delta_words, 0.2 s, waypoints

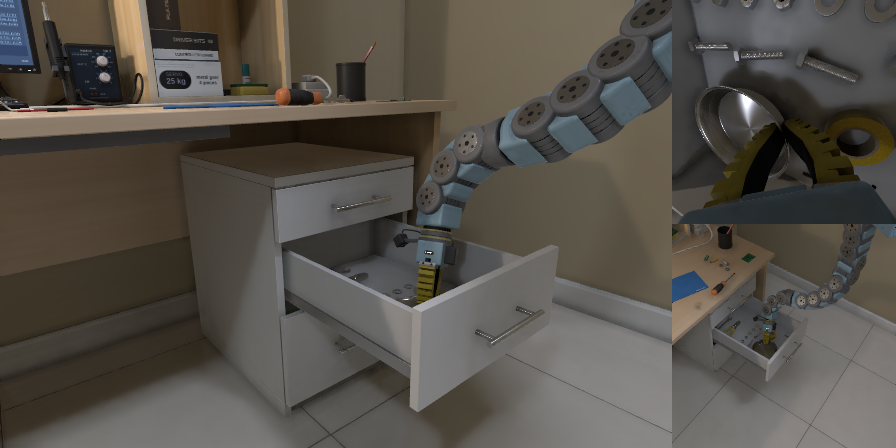R 174 421 803, -17 92 -34, 41 38 83, 1. Base. Camera 446, -1 28 96, 100 2 0

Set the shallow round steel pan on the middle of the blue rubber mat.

R right 1 up 4 tipnear 1 close 1
